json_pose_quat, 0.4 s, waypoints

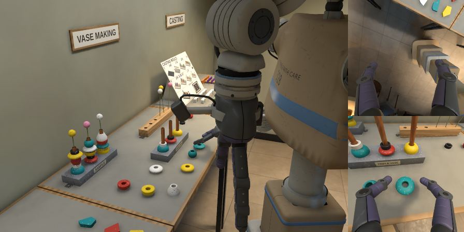R 265 -443 46, 68 -45 -58, -55 -84 0, 63, tips 0 -40 146, 0 40 146. L 323 368 371, 0 0 -100, 0 -100 0, 126, tips 0 75 146, 0 -74 147. Base. Camera 418 744 640, -3 -93 -38, -100 3 -1
{"right": {"position": [0.265, -0.443, 0.046], "rotation": [0.132, 0.851, -0.253, 0.440], "gripper": 0.063, "thumb": [0.000, -0.040, 0.146], "index": [0.000, 0.040, 0.146]}, "left": {"position": [0.323, 0.368, 0.371], "rotation": [0.001, 1.000, 0.000, -0.001], "gripper": 0.126, "thumb": [0.000, 0.075, 0.146], "index": [0.000, -0.074, 0.147]}, "base": [0.000, 0.000, 0.000]}

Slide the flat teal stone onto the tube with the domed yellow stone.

{"right": {"position": [0.266, -0.442, 0.013], "rotation": [0.133, 0.851, -0.253, 0.440], "gripper": 0.064}, "left": {"rotation": [0.000, 1.000, 0.001, -0.002]}}
